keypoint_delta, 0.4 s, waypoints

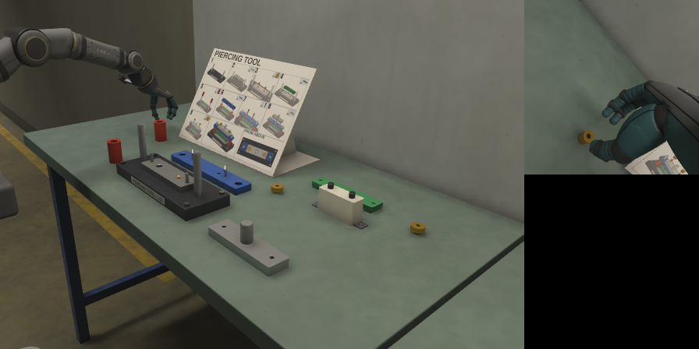R -310 450 1485, 0 100 0, 76 -1 65, 31, tips 13 18 104, 20 61 105, 6 62 105. Base. Camera 500, 1 40 92, 100 -2 0

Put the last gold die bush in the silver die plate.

R500531501499500499499501500t500500500i500500500m500500500
